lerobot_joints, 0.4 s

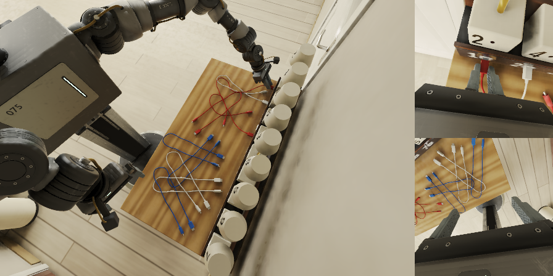R joints 124 6 -101 102 -75 32 -172, 455 -32 1210, 0 0 -100, 0 -100 0, 110. L joints 70 80 -116 70 -9 3 -75, 482 752 887, 59 16 -79, 27 -96 0, 16. Torso joints 825. Camera 668 110 1728, -26 23 -94, 74 67 -4
{"right_j1.pos": 124.3, "right_j2.pos": 5.6, "right_j3.pos": -101.2, "right_j4.pos": 102.2, "right_j5.pos": -74.8, "right_j6.pos": 31.8, "right_j7.pos": -172.4, "right_grip.pos": 100, "left_j1.pos": 70.1, "left_j2.pos": 79.7, "left_j3.pos": -115.5, "left_j4.pos": 69.5, "left_j5.pos": -9.0, "left_j6.pos": 2.6, "left_j7.pos": -74.9, "left_grip.pos": 14, "t1.pos": 825.2}

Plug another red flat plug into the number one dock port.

{"right_j1.pos": 124.3, "right_j2.pos": 5.4, "right_j3.pos": -101.3, "right_j4.pos": 101.8, "right_j5.pos": -74.8, "right_j6.pos": 31.8, "right_j7.pos": -172.8, "right_grip.pos": 100, "left_j1.pos": 69.6, "left_j2.pos": 78.9, "left_j3.pos": -115.4, "left_j4.pos": 68.2, "left_j5.pos": -8.3, "left_j6.pos": 2.9, "left_j7.pos": -74.5, "left_grip.pos": 0, "t1.pos": 825.2}
